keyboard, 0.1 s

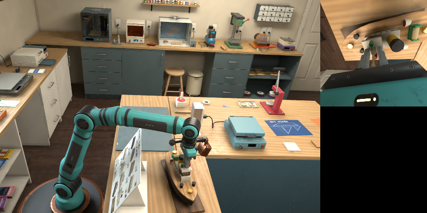R 193 936 1022, 0 100 -1, -23 1 97, 23. Base. Camera 1127, 3 51 86, 100 -6 0

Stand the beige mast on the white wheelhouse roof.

> r17 z13
